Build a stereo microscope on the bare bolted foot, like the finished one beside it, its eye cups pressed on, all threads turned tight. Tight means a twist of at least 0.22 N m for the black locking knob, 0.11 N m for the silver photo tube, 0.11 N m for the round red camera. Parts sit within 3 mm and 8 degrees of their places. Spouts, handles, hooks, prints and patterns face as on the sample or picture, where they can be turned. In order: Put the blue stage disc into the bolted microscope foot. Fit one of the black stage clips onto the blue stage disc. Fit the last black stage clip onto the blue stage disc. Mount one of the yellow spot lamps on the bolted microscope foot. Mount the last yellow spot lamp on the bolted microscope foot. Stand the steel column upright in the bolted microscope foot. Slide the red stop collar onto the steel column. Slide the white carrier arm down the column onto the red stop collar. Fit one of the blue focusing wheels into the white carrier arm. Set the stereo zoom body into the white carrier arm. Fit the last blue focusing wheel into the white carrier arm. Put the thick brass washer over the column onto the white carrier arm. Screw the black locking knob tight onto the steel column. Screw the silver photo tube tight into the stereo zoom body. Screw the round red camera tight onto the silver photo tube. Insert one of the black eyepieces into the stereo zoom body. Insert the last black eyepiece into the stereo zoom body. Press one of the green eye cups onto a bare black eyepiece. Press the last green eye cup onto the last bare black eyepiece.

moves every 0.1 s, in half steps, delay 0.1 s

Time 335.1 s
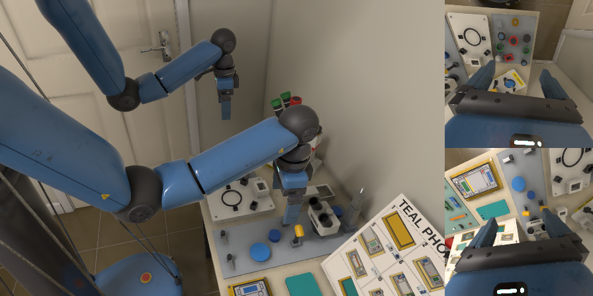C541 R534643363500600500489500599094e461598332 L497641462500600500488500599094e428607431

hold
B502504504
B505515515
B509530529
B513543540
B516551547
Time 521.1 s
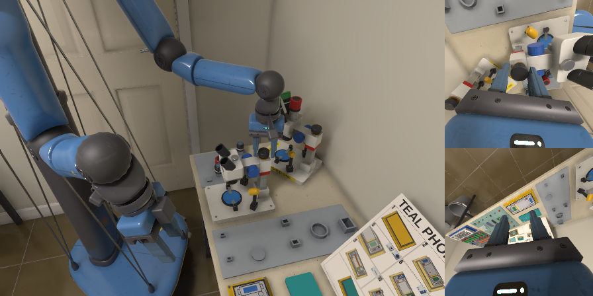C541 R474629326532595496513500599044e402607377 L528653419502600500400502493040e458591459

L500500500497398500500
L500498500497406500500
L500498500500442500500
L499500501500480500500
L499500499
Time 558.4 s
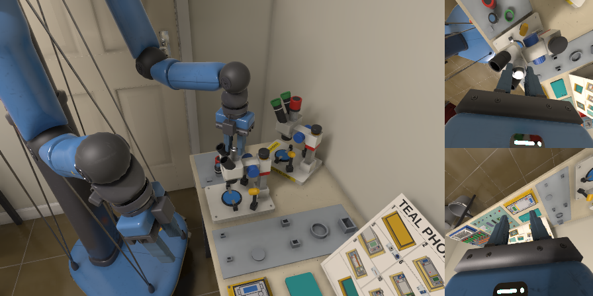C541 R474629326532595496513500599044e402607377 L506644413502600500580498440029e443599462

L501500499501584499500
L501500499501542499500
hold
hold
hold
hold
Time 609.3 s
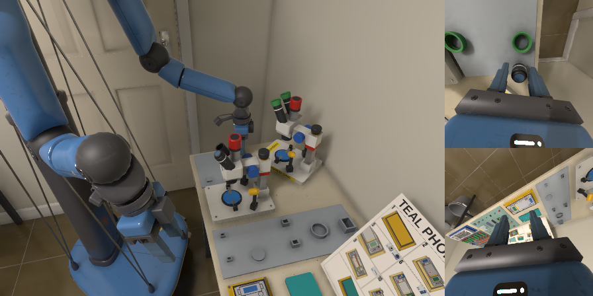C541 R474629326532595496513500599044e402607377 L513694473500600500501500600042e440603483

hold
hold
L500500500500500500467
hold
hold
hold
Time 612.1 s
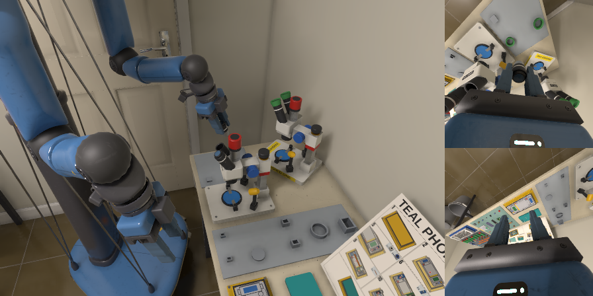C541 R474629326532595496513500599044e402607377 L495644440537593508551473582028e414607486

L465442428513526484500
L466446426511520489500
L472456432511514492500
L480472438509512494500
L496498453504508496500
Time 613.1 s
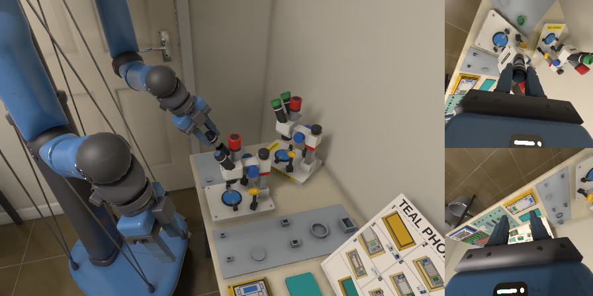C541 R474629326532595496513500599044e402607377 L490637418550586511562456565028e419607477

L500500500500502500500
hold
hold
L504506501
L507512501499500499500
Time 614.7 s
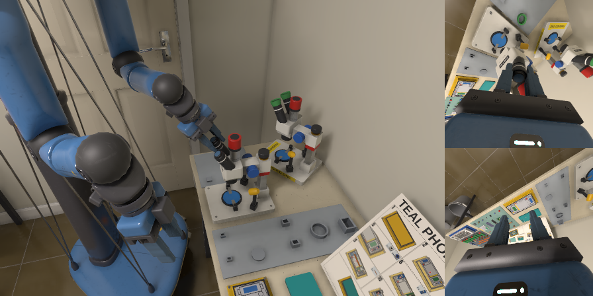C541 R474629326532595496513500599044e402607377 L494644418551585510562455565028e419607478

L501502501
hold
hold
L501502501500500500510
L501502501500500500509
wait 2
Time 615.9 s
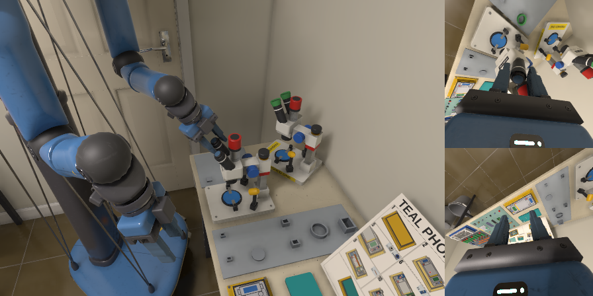C541 R474629326532595496513500599044e402607377 L494644419551585510562456565037e419607478

hold
L489480497
L479462496
L472452497499500501500
L467450501499498504511
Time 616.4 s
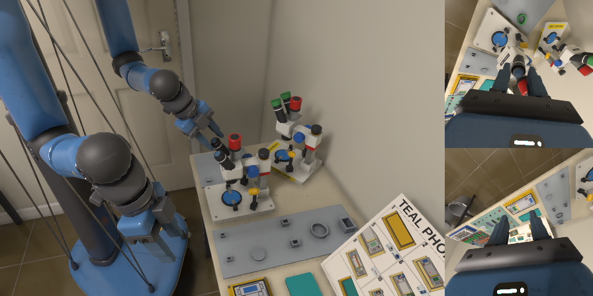C541 R474629326532595496513500599044e402607377 L490637418551586509562456565037e419607478

L474466520499496504500
L486490540496494504500
L500520562494492508500
L512542575493490510500
L518556581490484513500
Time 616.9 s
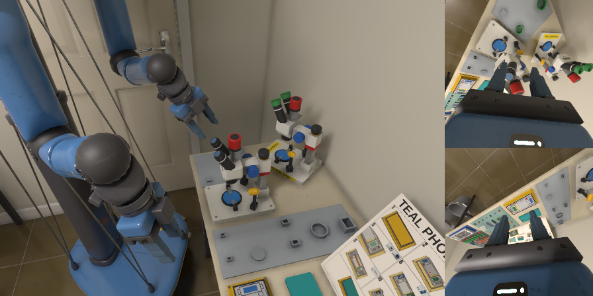C541 R474629326532595496513500599044e402607377 L487638430544589508561463571048e414607486

L519564579489480517500
L521568575487478521500
L521568572486476523500
L521570572489474523500
L519572571490474524500
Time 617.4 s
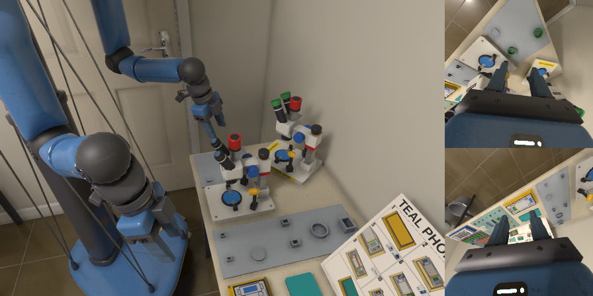C541 R474629326532595496513500599044e402607377 L493657452524597504548484586048e410607488

L520574568491476523500
L521576564493478521500
L520580559494480517500
L517584554497484514500
L513582541499488510500
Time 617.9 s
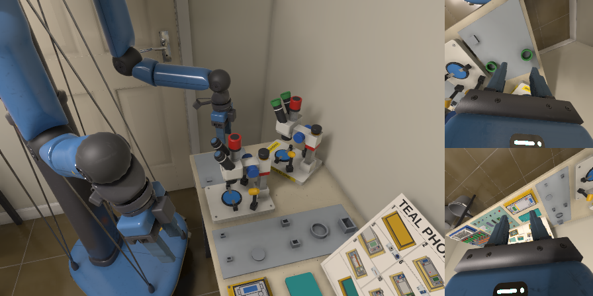C541 R474629326532595496513500599044e402607377 L498677467506600500533498594048e417607485

L510576527499492507500
L503560514500494506500
L500540506
L500520500
hold
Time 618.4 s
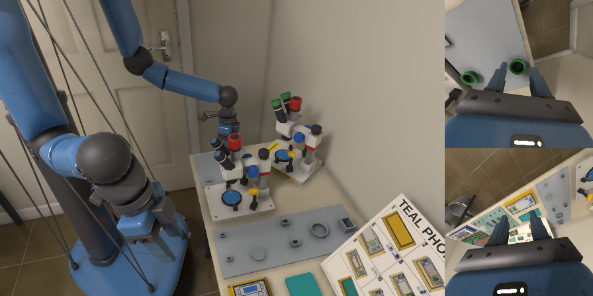C541 R474629326532595496513500599044e402607377 L500694473500600500527500596048e426606484

hold
hold
hold
L500510497
L501522496
L501526496
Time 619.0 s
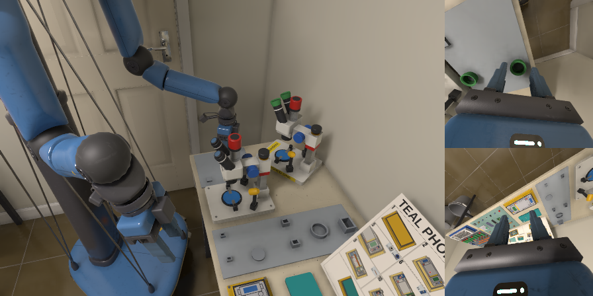C541 R474629326532595496513500599044e402607377 L500695472500600500527500596048e427606484

L501524499
L500514500
hold
hold
L499500501500500500460
L499500501500500500460
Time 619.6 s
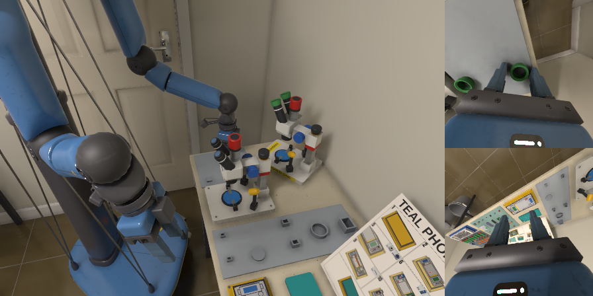C541 R474629326532595496513500599044e402607377 L500699472500600500527500596048e429606483

L500500500500500500460
hold
hold
L500498500500500500463
hold
hold
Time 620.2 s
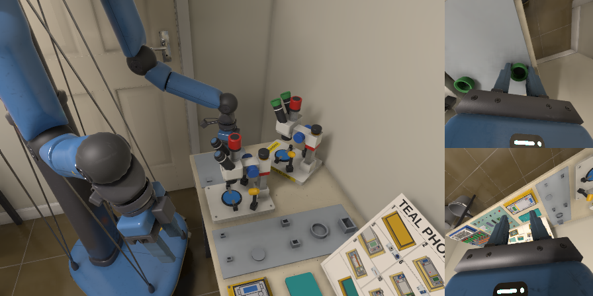C541 R474629326532595496513500599044e402607377 L500699472500600500527500596033e429606483

hold
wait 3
L497478497500500497500
L493452493500502497500
L479434482501506496500
L465424467501508493500
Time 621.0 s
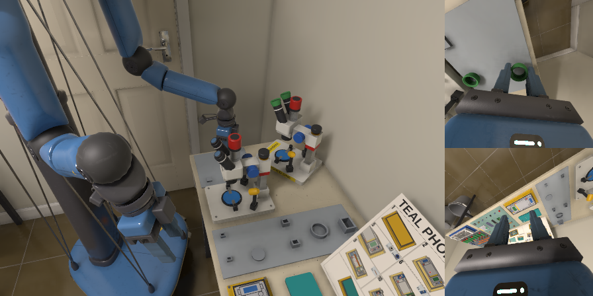C541 R474630326532595496513500599044e402607377 L498690470502600500529499596033e422607484

L454424453503510492500
L448426442503514489500
L447432435503516486500
L449436432504518484500
L454436428506520483500
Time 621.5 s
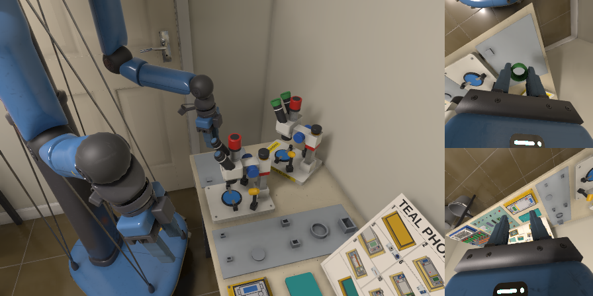C541 R474629326532595496513500599044e402607377 L485670454515599503541491591033e406607490

L456436425507522482500
L464436421509522480500
L471436419511522480500
L478434415511522480500
L488434414510520482500
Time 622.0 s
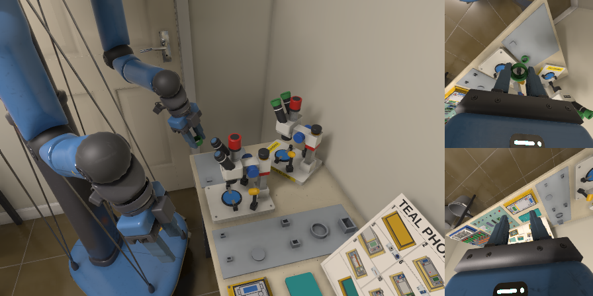C541 R474629326532595496513500599044e402607377 L475652433535594507555473579033e409607493

L500434412510518484500
L512436412510516487500
L526442421509514489500
L523466452
hold
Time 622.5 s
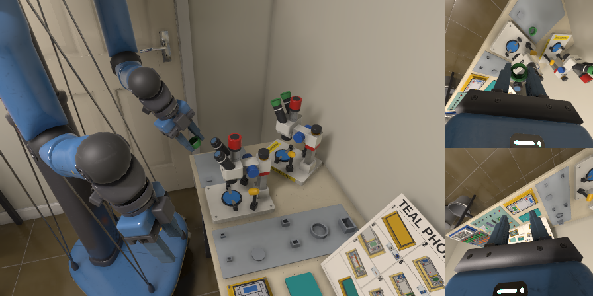C541 R474630325532595496513500599044e402607377 L479637412546588509561461569033e418606476

L501498501
hold
hold
L511496489501500499500
L526490477503502497500
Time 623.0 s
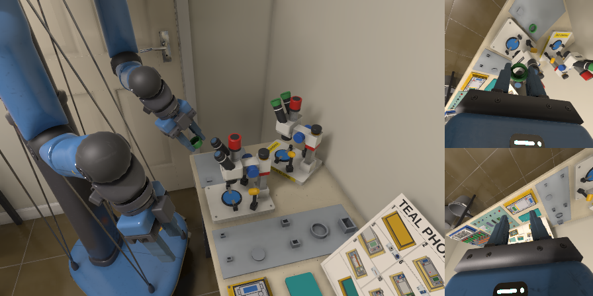C541 R474629326532595496513500599044e402607377 L480637411546588509561461569033e419606475

L535484468504504496500
L540480463504506493500
L540486469503506494500
L534498478503504497500
L524510490503502497500
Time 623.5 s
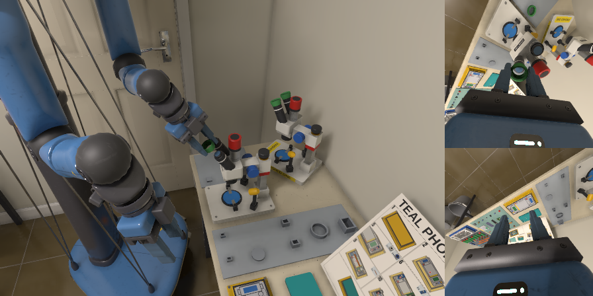C541 R474630326532595496513500599044e402607377 L490634403550586510562456564033e424604465

L516514499
L507510501
hold
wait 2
L499500501
hold
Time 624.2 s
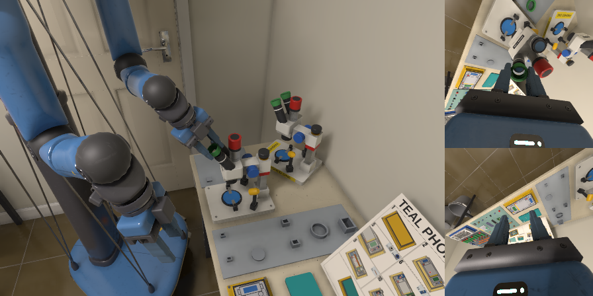C541 R474629326532595496513500599044e402607377 L492636403551585511562455564033e425604465

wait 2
L503506500499500501500
L507512501
L508514503
L507512501
L504510501501500501500
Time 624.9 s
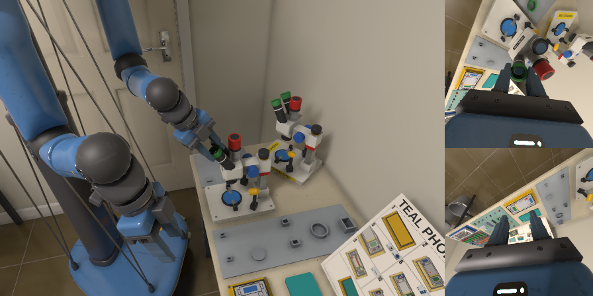C541 R474629326532595496513500599044e402607377 L493638403551586510562456564033e425604465

hold
hold
hold
L504508501
L507512504
L510518504
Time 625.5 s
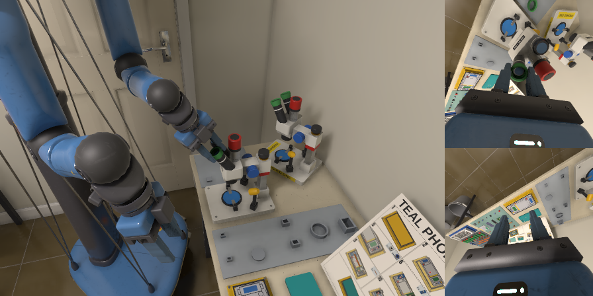C541 R473629326532595496513500599044e402607377 L494639403550586510563455564033e426604465

L511522506
L514526506
L517530509
hold
hold
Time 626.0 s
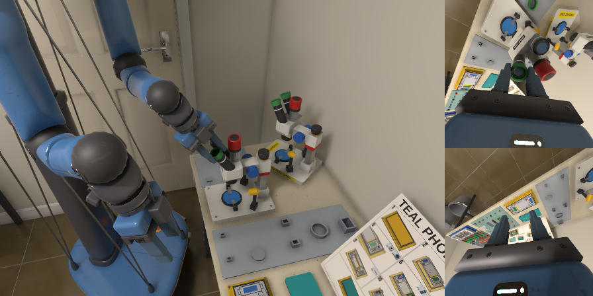C541 R473629326532595496513500599044e402607377 L494639402551585510562455564033e426604465

hold
L510518507
L504508507
L499498504
L494492503
L493490501
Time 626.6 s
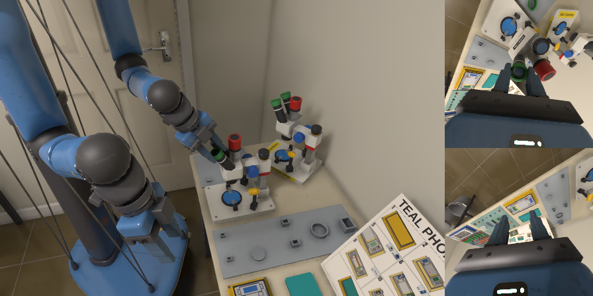C541 R474630326532595496513500599044e402607377 L494639403550586510563456564033e425604465

L493492501
hold
hold
hold
hold
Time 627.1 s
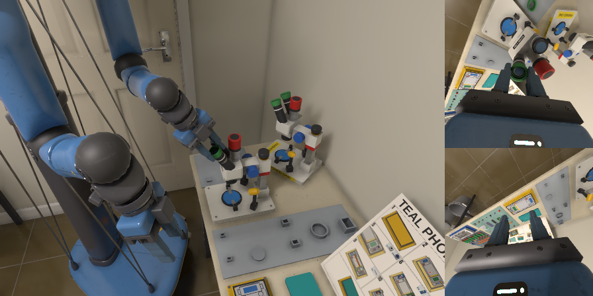C541 R474629326532595496513500599044e402607377 L493637403551586510563455564033e425604465

L503506503
L506512503
hold
hold
hold
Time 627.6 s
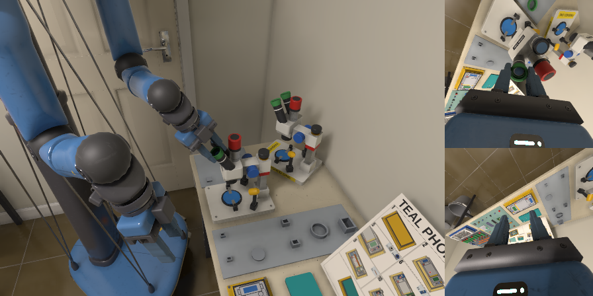C541 R474629326532595496513500599044e402607377 L494639403551586510563455564033e425604465

hold
L500502503501500501511
hold
hold
L500502500
hold
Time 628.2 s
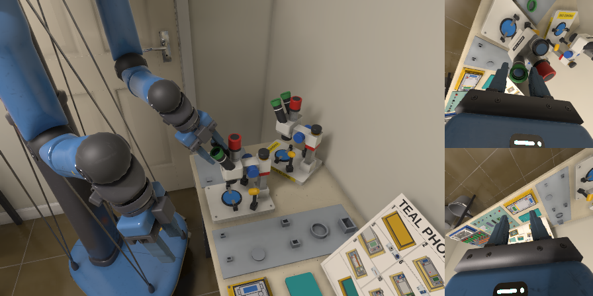C541 R474629326532595496513500599044e402607377 L494639403550586511563455564044e425604465

hold
hold
L500498500
hold
L500498500
L500498500
L500498500
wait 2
L490482499
